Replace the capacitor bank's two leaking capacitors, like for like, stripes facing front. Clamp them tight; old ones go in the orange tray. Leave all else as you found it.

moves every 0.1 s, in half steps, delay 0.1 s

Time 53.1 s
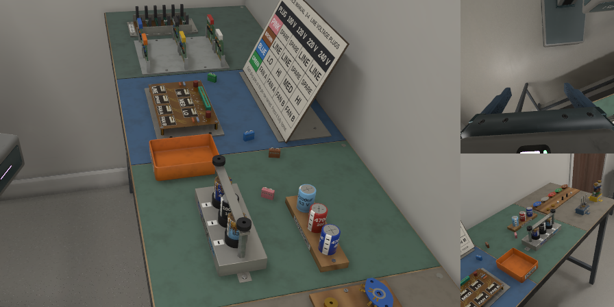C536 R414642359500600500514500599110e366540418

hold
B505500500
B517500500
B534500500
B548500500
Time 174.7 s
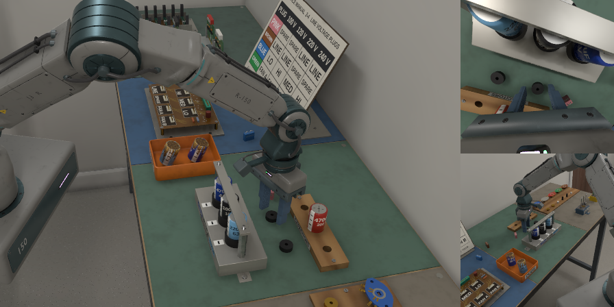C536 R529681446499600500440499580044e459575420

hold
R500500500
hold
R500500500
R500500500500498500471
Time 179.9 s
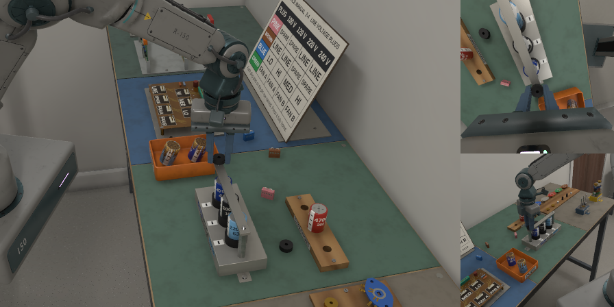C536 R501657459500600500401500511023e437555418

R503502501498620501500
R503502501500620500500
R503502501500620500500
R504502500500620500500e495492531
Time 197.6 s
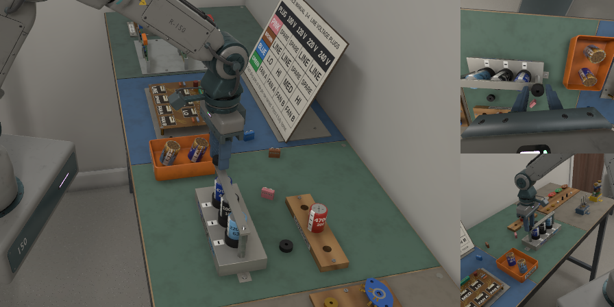C536 R501657460500600500452500588034e435550428

R500500500500382500500
R501500497502382499500
R500500500502382499500
R500500500500382500500
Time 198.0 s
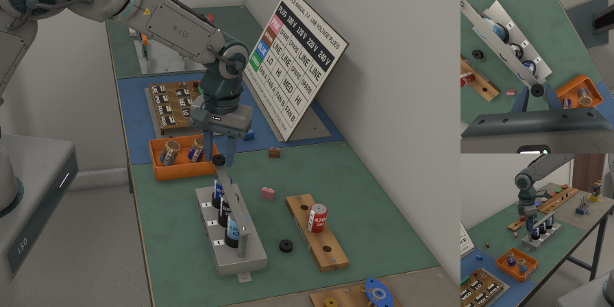C536 R501657460500600500403500524034e437554420

R500500500500382500500
R500500500500382500500e519532452
R500500500500380500500
R500502500500382500500
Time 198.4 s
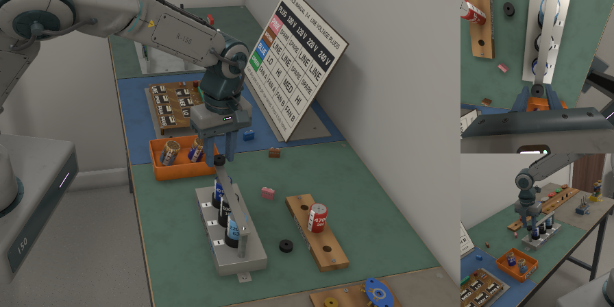C536 R501657460500600500417500444034e440559411

R500500500500390500500
R498500501500428500500
R500500500500470500500
hold
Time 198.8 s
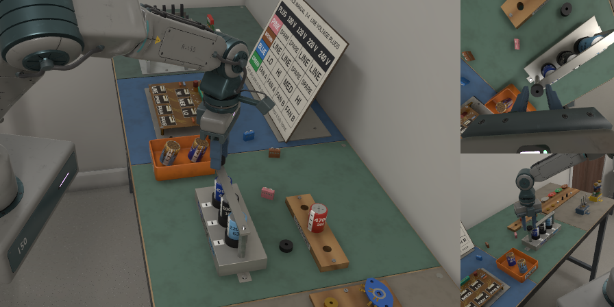C536 R501657460500600500474500403034e442565404

hold
hold
R500500500500512500481
R500500500500530500500
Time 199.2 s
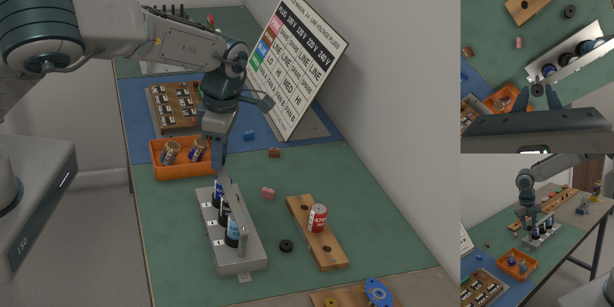C536 R501657460500600500476500403034e443565404

R500500500500564500500
R500500500500596500500e487474530
R500500500500616500500
R500500500500620500500
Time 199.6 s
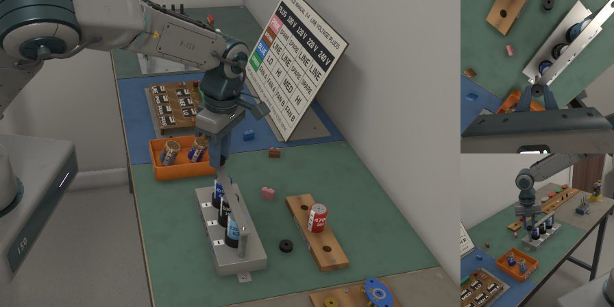C536 R501657460500600500440500420024e441561408

R500500500500618500500
R500500500498618501500
R500500500498618501500
R500500500498618501500e490482538
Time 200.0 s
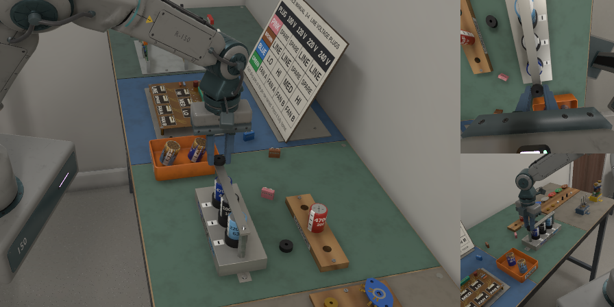C536 R501657460500600501402500480024e438555417

R500500500500618500500
R501500502500618500500
R501500502498618501500
R503500501498618501500
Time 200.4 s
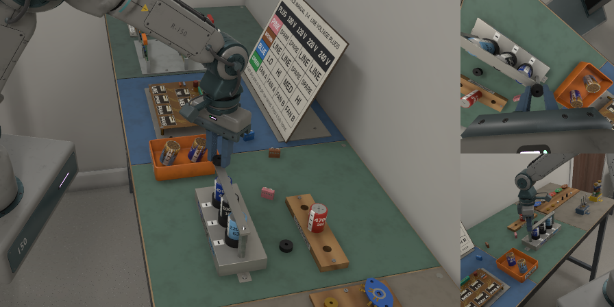C536 R501657460500600500426500567023e435551425

R502500499498620501500
R502500499499620498500
R502500499497618499500e493492527
R502500499497618499500
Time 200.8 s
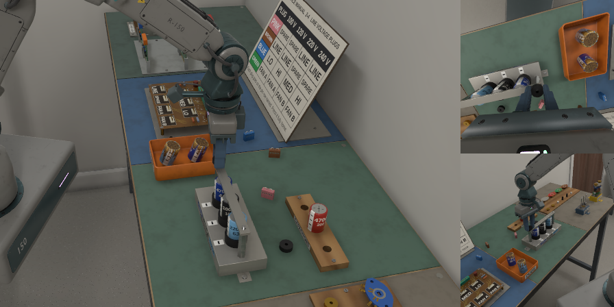C536 R501657460499600501489499599023e434549433

R502500499498618501500
R502500499498618501500
R502500499498618501500
R502500499498618501500
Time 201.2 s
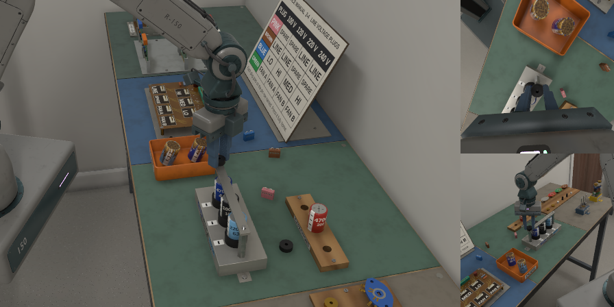C536 R501657460500600501573499568023e432548438

R502500499498618501500
R502500499498618501500
R502500499498620501500
R502500499498620501500e498500520
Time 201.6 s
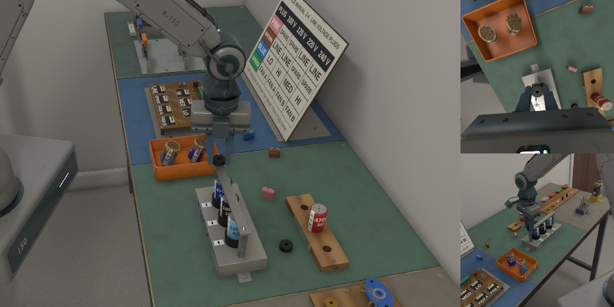C536 R501657460500600500600500492023e431547444

R502500499498618501500
R502500499500610500500
R502500499500572500500
R502500499500530500500
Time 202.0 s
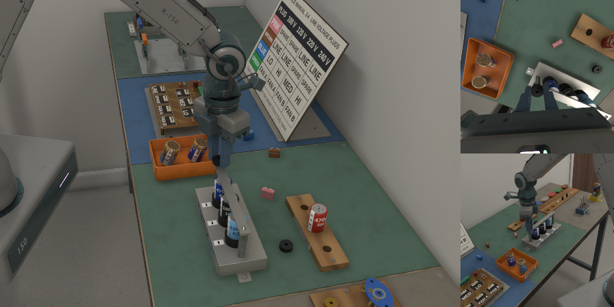C536 R501658460500600500563500422023e431547449

hold
hold
R502500499500486500511
R502500499500470500500
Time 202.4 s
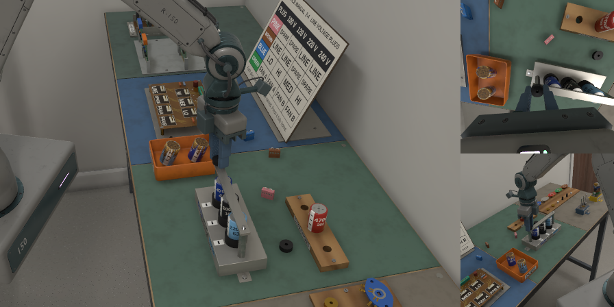C536 R501658460500600500551500414023e431547450

R499500498500438500500
R497500499500410500500
R498500501500394500500
R500500500500390500500
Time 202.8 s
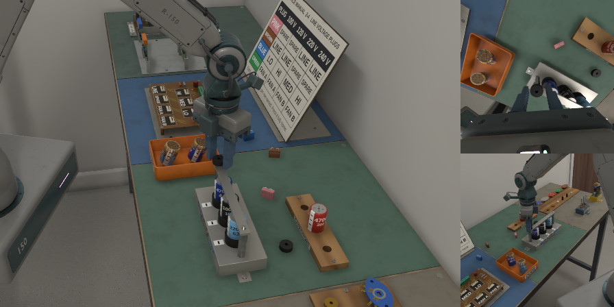C536 R501657460500600500580500440034e431547447

R500500500500390500500
R499500498501390502500
R500502500501392502500e507504468
R500502500502392499500
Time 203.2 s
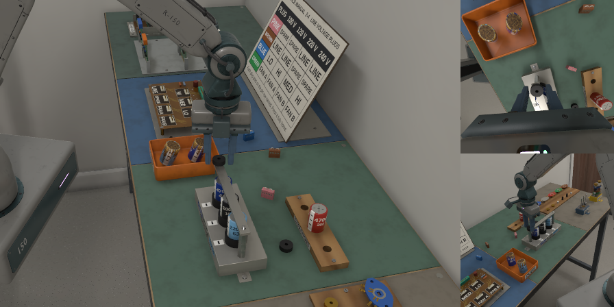C536 R501657460500600500599500512034e432547443

R500500500502392499500
R500498500500390500500
R500500500500390500500
R500500500500392500500
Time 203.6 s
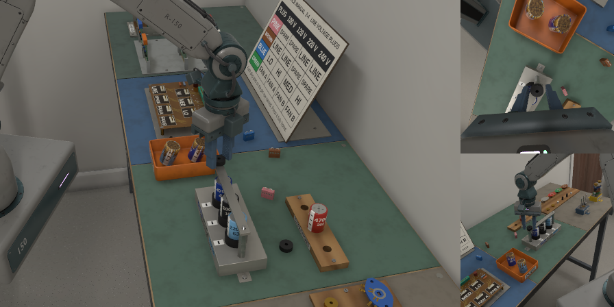C536 R501658460500600500563500577034e433548437

R499500498500392500500
R500500500500390500500e510508465
R500500500501390502500
R500500500501392502500
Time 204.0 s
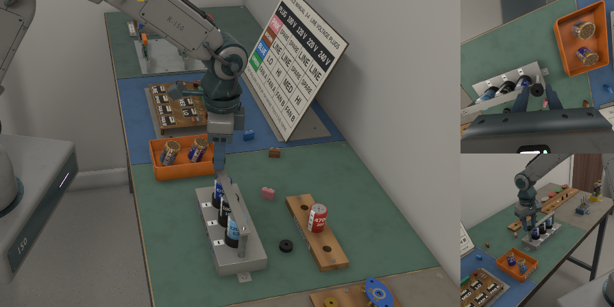C536 R501658460500600500492500600034e434549432

R500500500500392500500
R500500500502392499500
R499500498500392500500
R499500498500398500500
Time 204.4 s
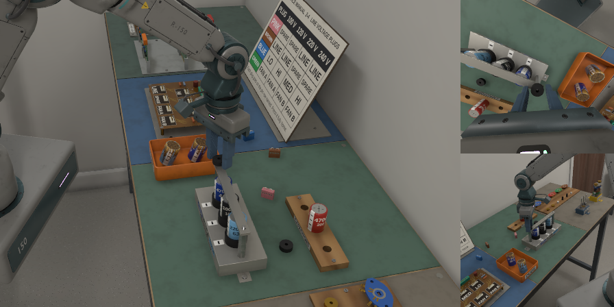C536 R501658460500600500425500567034e436551425

R501500502500432500500
hold
R500500500500496500500
hold
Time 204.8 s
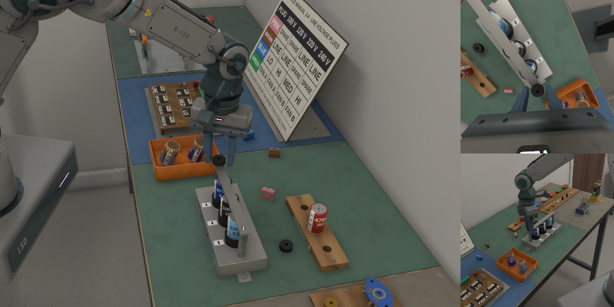C536 R501658460500600500403500524034e437553421

hold
R500500500500512500478
R500500500500530500500
R500500500500562500500e495494515
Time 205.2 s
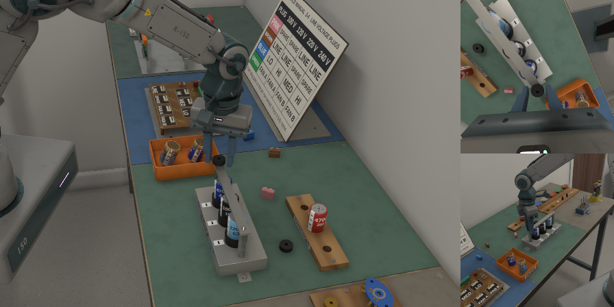C536 R501658460500600500403500526029e437553421

R502500499500592500500
R502500499500608500500
R500500500500612500500
R500500500500612500500
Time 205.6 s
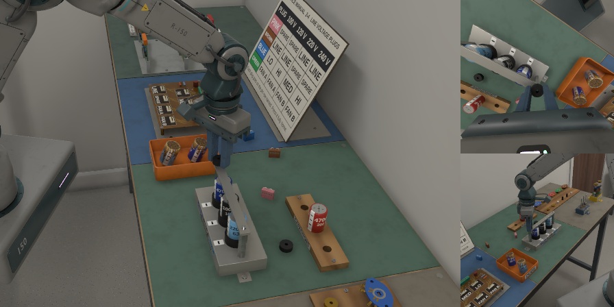C536 R501658460500600500432500573023e436551426

R500500500498612501500
R500500500498610501500
R500500500498610501500e495494524
R500498500498612501500
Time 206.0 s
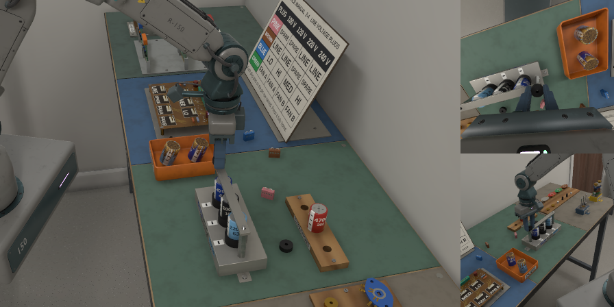C536 R501658460500600500494500600023e434549433

R500498500498612501500
R502498499498612501500
R502498499498612501500
R500498500498612501500
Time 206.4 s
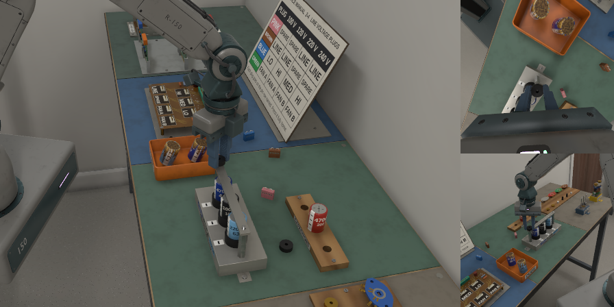C536 R501658460500600501573499568023e433548438

R500498500498608501500
R500498500498600501500
R500498500498590501500
R500498500498576501500
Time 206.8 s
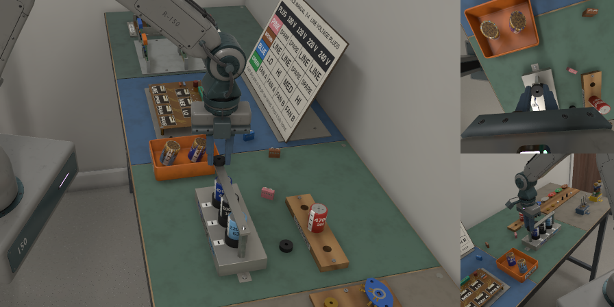C536 R501658460500600500600500509023e431547444

R500498500500564500500
R500498500500552500500e499500503
R500498500500540500500
R500498500500524500500
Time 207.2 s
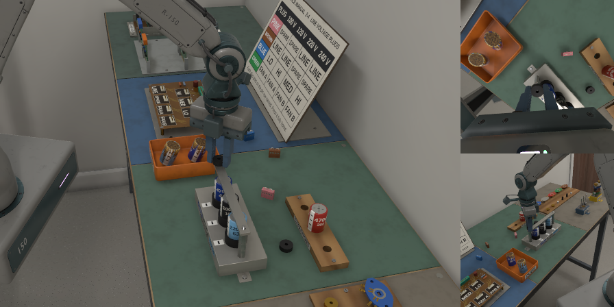C536 R501658460500600500592500460023e431547446

hold
hold
R500498500500504500521
hold
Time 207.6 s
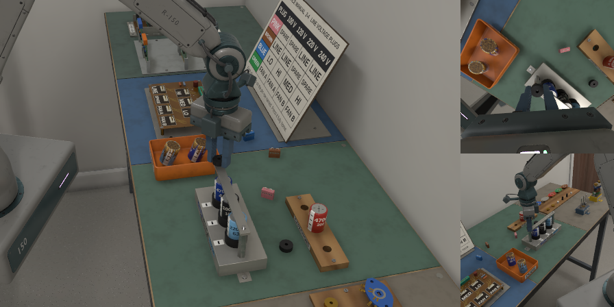C536 R501658460500600500586500448023e431547446

hold
hold
R501498497
R502478496500498500500
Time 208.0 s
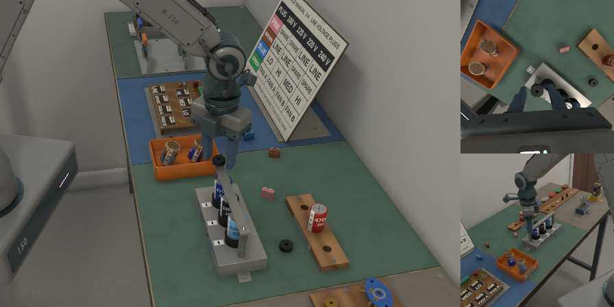C536 R501658460500600500585500447044e431547446

R510460490500492500500
R536462466500462500500
R563480437500430500500
R581496419501412502500
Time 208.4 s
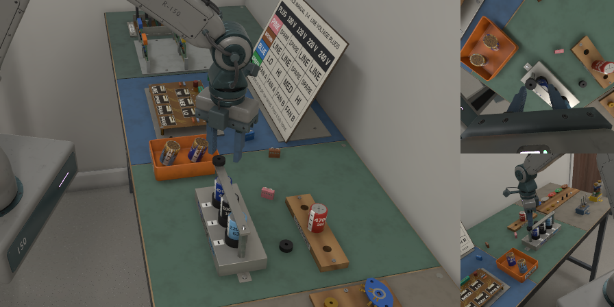C536 R505651455500600500593500462044e430547445

R583500416501408502500
R584502417500408500500
R582506418502406499500
R576518427502402499500
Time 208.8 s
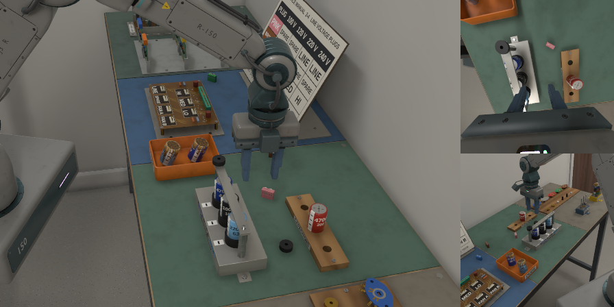C536 R522651438499600500597501525044e441554435

R565534436501398497500
R544554456501396497500e543554446
R526568473499396498500e534550451
R512576489500402500500e528544461
